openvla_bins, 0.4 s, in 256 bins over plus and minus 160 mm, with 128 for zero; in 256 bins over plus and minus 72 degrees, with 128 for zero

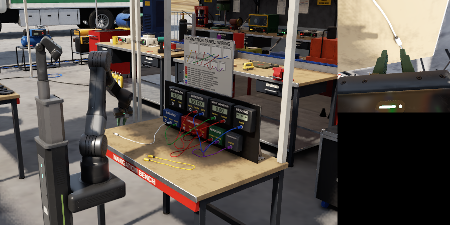R -298 68 2586, -19 73 66, -91 12 -39, 26. Base. Camera 878, 0 -96 -28

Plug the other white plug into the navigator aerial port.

112 145 146 129 119 126 59 128 128 128
